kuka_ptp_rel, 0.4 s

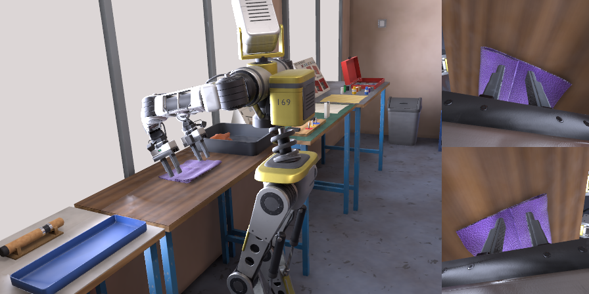R joints 79 31 -108 74 -74 83 -47, 415 -180 32, -44 2 -90, -90 4 44, 36. L joints 80 3 -113 55 -65 83 -46, 427 31 32, -44 2 -90, 90 -4 -44, 36. Torso joints 445. Base. Camera -530 1356 614, 46 -84 -29, -88 -47 -7

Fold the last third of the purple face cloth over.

R: PTP_REL {A1 4.78, A2 2.02, A3 1.42, A4 4.35, A5 -1.27, A6 0.95, A7 2.50}
R: GRIP(34.3)
L: PTP_REL {A1 5.44, A2 2.38, A3 1.32, A4 5.92, A5 -0.94, A6 -0.60, A7 3.86}
L: GRIP(35.0)
